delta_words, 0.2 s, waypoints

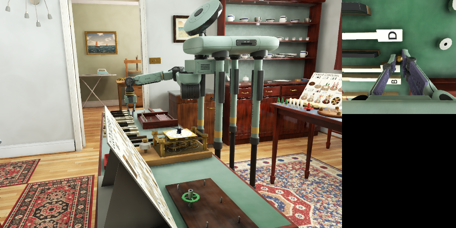R -301 395 1786, 0 100 0, 97 0 25, 13. Base. Camera 415, 0 22 98, 100 2 0

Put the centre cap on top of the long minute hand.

R up 17 close 13 B500500500
